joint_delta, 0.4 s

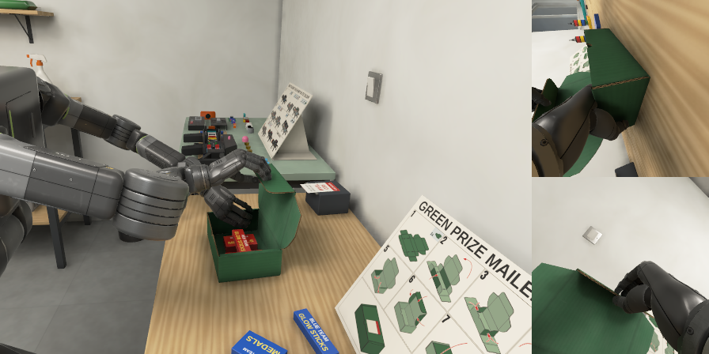R joints 78 17 -104 100 -27 -89 105, 588 4 994, 88 0 -47, 47 1 88, 4, tips 14 38 125, 18 56 125, 1 57 126, -13 55 123, -27 52 108. L joints 54 43 -77 96 37 -20 -39, 567 108 813, 80 0 -59, 0 100 1, 3, tips 15 -35 124, 20 -53 125, 5 -54 125, -12 -54 121, -28 -52 109. Torso joints 282. Base. Camera 354 -852 1325, 26 90 -35, 97 -26 4

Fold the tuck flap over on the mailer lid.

R484496502478505511510511t500491499i500509500m500507498r500509500l499511500 L488501509499485507502497t505464481i500519491m500510494r500504498l501502499 B500500500
